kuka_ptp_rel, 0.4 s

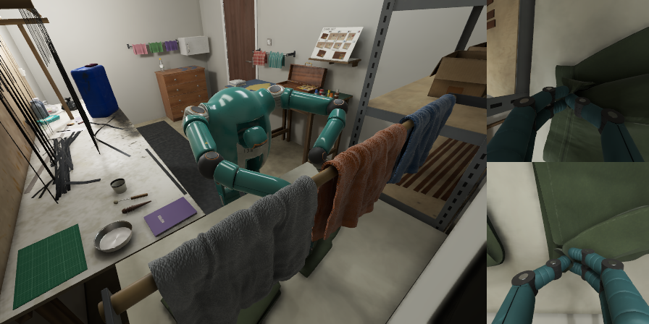R joints 83 37 -76 60 -100 73 127, 620 -166 871, 18 -1 -98, -6 100 -2, 0, tips 0 -5 143, 12 8 145, -12 8 145. L joints 86 45 -91 99 -115 94 -13, 482 214 868, 21 48 -85, 7 -88 -47, 0, tips 0 5 142, 12 -7 145, -12 -9 145. Torso joints 486. Base. Camera 901 -571 1554, -70 46 -54, 57 82 -5

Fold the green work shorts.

R: PTP_REL {A1 0.06, A2 -0.87, A3 0.07, A4 -2.21, A5 0.22, A6 -0.25, A7 -1.39}
R: GRIP(13.7)
R: SET_thumb({thumb_x 0.0, thumb_y -22.0, thumb_z 8.6})
R: SET_index({index_x 0.0, index_y 17.4, index_z 5.5})
R: SET_middle({middle_x 0.0, middle_y 17.7, middle_z 5.7})
L: PTP_REL {A1 -0.19, A2 0.08, A3 -0.12, A4 -0.24, A5 -0.22, A6 -0.30, A7 -0.21}
L: GRIP(19.3)
L: SET_thumb({thumb_x 0.0, thumb_y 23.4, thumb_z 7.3})
L: SET_index({index_x 0.0, index_y -17.7, index_z 4.4})
L: SET_middle({middle_x 0.0, middle_y -16.3, middle_z 4.4})
